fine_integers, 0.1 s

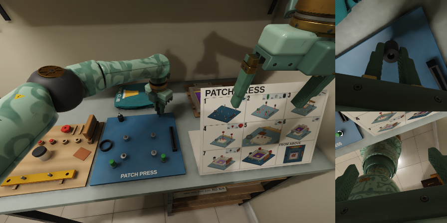R 375 -187 325, 0 -1 -100, 1 -100 1, 110. L 613 48 64, 1 2 -100, -60 -80 -2, 22. Base. Camera 175 1 490, 71 1 -71, 2 -100 0
37485,-18670,32453,31361,150,-22,11000,61309,4808,6414,-29617,9902,0,2228,0,0,0

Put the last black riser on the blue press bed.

37448,-18676,32472,31360,152,-17,11000,61172,4795,5731,-29627,9918,72,1644,-4,-8,0
